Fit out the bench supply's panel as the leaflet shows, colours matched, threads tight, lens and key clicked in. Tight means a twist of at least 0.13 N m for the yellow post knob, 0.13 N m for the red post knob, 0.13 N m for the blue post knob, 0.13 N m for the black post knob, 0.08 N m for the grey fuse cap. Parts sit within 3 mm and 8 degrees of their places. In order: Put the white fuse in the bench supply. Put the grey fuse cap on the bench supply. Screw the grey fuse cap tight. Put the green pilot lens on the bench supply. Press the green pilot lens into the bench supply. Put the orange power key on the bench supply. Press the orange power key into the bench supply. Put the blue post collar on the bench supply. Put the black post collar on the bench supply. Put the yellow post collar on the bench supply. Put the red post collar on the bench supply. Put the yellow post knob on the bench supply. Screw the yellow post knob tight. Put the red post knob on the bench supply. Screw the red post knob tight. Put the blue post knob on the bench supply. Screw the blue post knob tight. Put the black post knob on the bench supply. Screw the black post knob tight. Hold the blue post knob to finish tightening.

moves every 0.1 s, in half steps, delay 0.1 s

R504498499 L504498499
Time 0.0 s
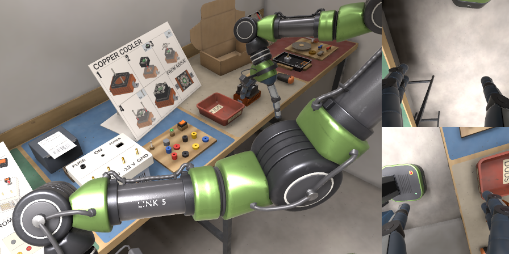C539 R549644452500600500443500582126t500425646i512574647m488574647e614565430 L459640296500600500557500418126t500575645i512426647m488426647e535582325

B504501500
B513504500
L501498502 B526508500
B537511500
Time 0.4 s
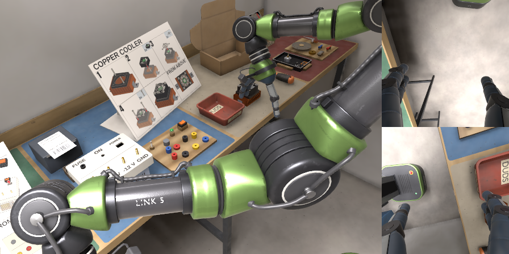C539 R547643453500600500443500582126t500425646i512574647m488574647e612565432 L458639297500600500557500418126t500575645i512426647m488426647e533582326

R496504506 B544512500
B544512500
B539511500
B529509499
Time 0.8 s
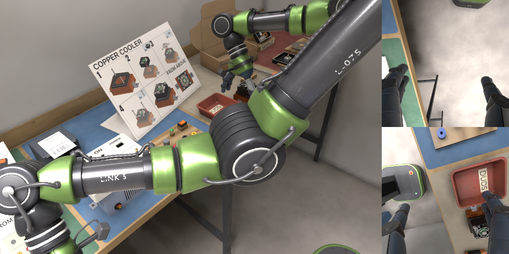C539 R530645468501600500443501582126t500425646i512574647m488574647e596565445 L440641311501600500557499418126t500575645i512426647m488426647e517582340

B516505500
hold
hold
hold
